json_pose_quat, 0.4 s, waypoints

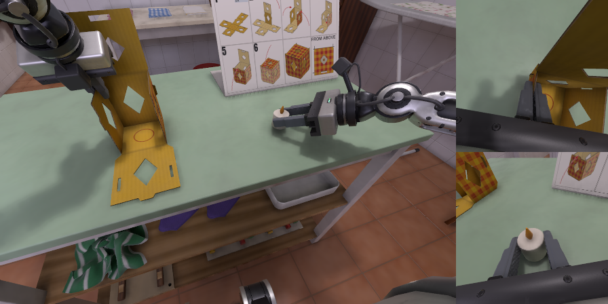R 458 -235 35, 59 68 -44, 76 -65 0, 36. L 529 152 114, 50 4 -86, 9 -100 1, 1. Base. Camera 118 -19 312, 67 -16 -72, -23 -97 0
{"right": {"position": [0.458, -0.235, 0.035], "rotation": [0.221, -0.772, -0.352, -0.480], "gripper": 0.036}, "left": {"position": [0.529, 0.152, 0.114], "rotation": [0.008, -0.965, -0.043, -0.260], "gripper": 0.001}, "base": [0.000, 0.000, 0.000]}

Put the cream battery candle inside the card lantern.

{"right": {"position": [0.456, -0.171, 0.064], "rotation": [0.203, -0.798, -0.364, -0.436], "gripper": 0.026}, "left": {"rotation": [0.007, -0.964, -0.043, -0.260], "gripper": 0.000}}
